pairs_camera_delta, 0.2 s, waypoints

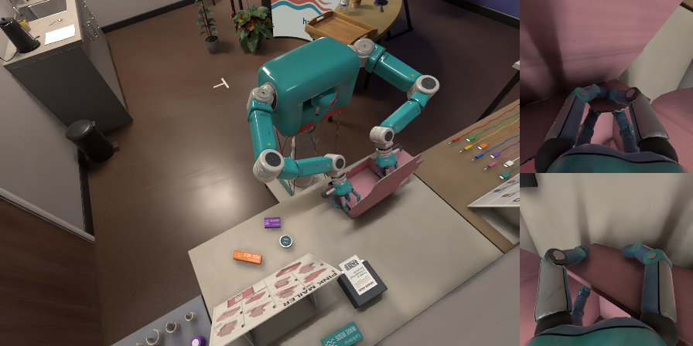R 380 139 1068, 40 85 35, 35 -50 79, 69, tips 0 -39 123, 38 0 123, 0 43 123, -35 0 123. L 579 21 1110, 36 83 42, 87 -14 -47, 2, tips 0 8 122, 9 0 122, 0 -7 122, -9 0 122. Base. Camera 1035, -11 -56 -82

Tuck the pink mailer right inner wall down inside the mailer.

R: position x=-2 y=+6 z=+4 rotation rx=-0.1 ry=-0.1 rz=+0.3 grip=-4 thumb thumb_x=+0 thumb_y=-2 thumb_z=+0 index index_x=+2 index_y=+0 index_z=+0 middle middle_x=+0 middle_y=-4 middle_z=+0 ring ring_x=+5 ring_y=+0 ring_z=+0 | L: position x=+1 y=+1 z=+2 rotation rx=+0.3 ry=-0.1 rz=-0.1 grip=-1 thumb thumb_x=+0 thumb_y=-10 thumb_z=-6 index index_x=-15 index_y=+1 index_z=-9 middle middle_x=+0 middle_y=+13 middle_z=-8 ring ring_x=+14 ring_y=+1 ring_z=-8 | base forward=+0 left=+0 turn_left=+0.0
